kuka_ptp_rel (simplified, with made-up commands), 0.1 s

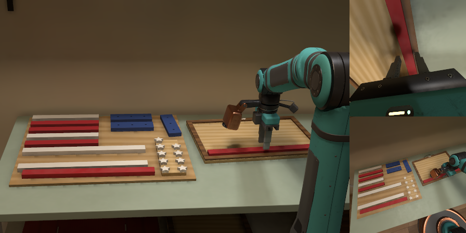R joints -14 -3 119 -2 64 -96, 582 120 51, 1 -2 -100, -94 -34 0, 37. Camera -910 201 823, 89 14 -43, 17 -98 5

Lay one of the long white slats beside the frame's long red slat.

PTP_REL {A1 -1.81, A2 -0.32, A3 -1.02, A4 0.01, A5 1.40, A6 1.78}
